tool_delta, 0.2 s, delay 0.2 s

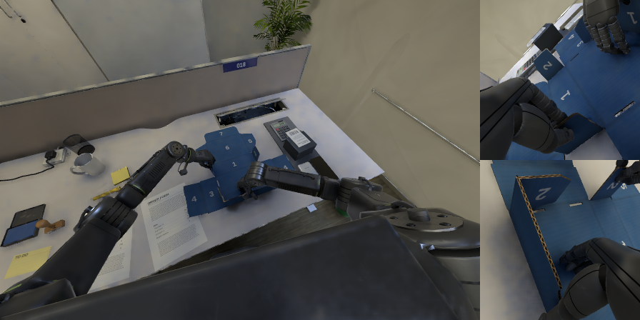R 35 688 276, 29 93 -23, -71 37 60, 80, tips 12 -7 104, 18 87 105, 3 84 105, -11 86 102, -23 85 87. L -143 654 401, 13 99 5, -92 14 -38, 0, tips 13 -31 104, 18 -42 105, 4 -44 104, -11 -43 103, -23 -41 91. Base. Camera 1459, 0 83 55, 100 0 0

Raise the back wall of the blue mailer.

R499500506503501499501t499502500i500498501m500514498r500500500l500500500 L522497495494474499500t502485494i499508497m499502500r501504499l500500500 B500500500
